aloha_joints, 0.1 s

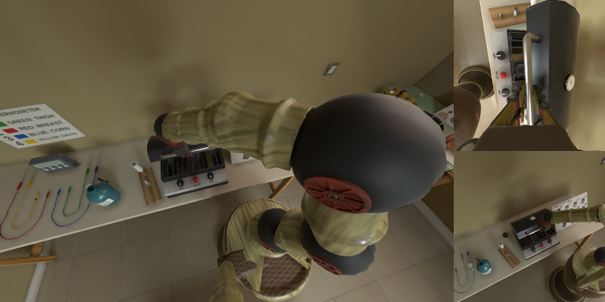R joints -35 -13 30 110 -17 41 -40, 452 233 342, 30 -2 -95, 95 -5 30, 15. Torso joints 325. Base. Camera 39 171 942, 51 -17 -85, -31 -95 0
[-0.613, -0.230, 0.516, 1.911, -0.291, 0.720, -0.703, 0.11, 0.325, 0.000, 0.000, 0.000]

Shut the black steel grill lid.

[-0.650, -0.241, 0.573, 1.973, -0.306, 0.640, -0.626, 0.00, 0.325, 0.000, 0.000, 0.000]
